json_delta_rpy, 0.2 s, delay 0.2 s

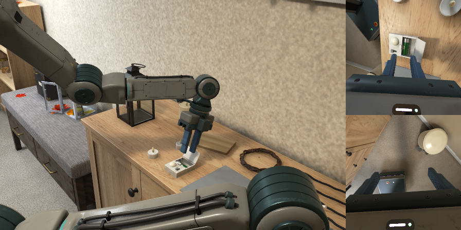R 725 -239 1021, 0 0 -100, 0 -100 0, 110. L 592 435 874, -24 -24 -94, 66 67 -34, 31. Camera 642 -521 1472, -9 89 -45, 99 10 -1

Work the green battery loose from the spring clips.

{"left": {"position": {"x": -3.6, "y": -2.9, "z": -11.7}, "grip": 0.27}}
